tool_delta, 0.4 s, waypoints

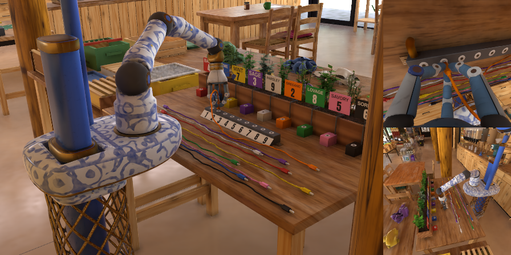R 93 619 1765, 3 95 -30, 5 -30 -95, 6, tips 0 -11 144, 8 6 145, -9 6 145. Base. Camera 1505, -2 38 93, 100 4 0

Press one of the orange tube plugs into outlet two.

R500494514500500500531t500527481i462479461m538480463 B500500500
